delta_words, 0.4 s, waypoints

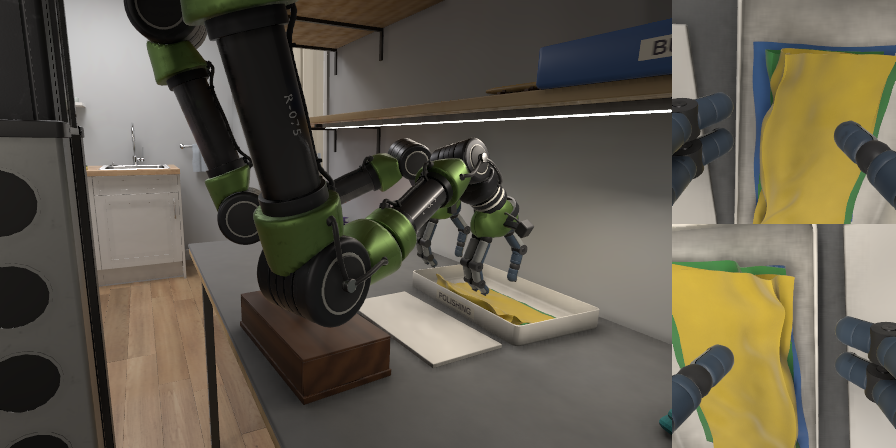R 297 249 731, 13 99 6, -91 14 -39, 59, tips 0 -39 145, 12 38 147, -12 38 147. L 243 248 890, 13 99 6, 91 -15 39, 59, tips 0 39 145, 12 -37 147, -12 -37 147. Base. Camera 1147, 0 20 98, 100 -1 0

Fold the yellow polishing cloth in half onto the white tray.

R right 67 down 41 away 19 tipnear 3 tipleft 8 open 1t500500500i500501500m500501500 L right 49 down 43 away 38 tipnear 3 ccw 2 tipleft 8 open 1t500500500i500500500m500499500 B500500500
